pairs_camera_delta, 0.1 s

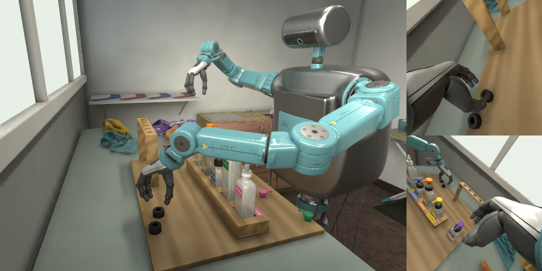R -21 -192 1136, 11 99 12, -79 16 -59, 44, tips 15 17 124, 24 77 125, 6 76 126. L -130 176 728, -2 96 28, 90 13 -40, 46, tips 15 -16 124, 24 -77 125, 6 -77 125. Base. Camera 447, 2 -96 -28

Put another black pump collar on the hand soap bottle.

R: rotation rx=+0.0 ry=+0.1 rz=+0.1 grip=-1 thumb thumb_x=+0 thumb_y=+0 thumb_z=+0 middle middle_x=+0 middle_y=+0 middle_z=+0 | L: position x=+0 y=+3 z=+1 grip=+1 thumb thumb_x=+0 thumb_y=+0 thumb_z=+0 index index_x=+0 index_y=+0 index_z=+0 middle middle_x=+0 middle_y=-1 middle_z=+0 | base forward=+0 left=+0 turn_left=+0.0
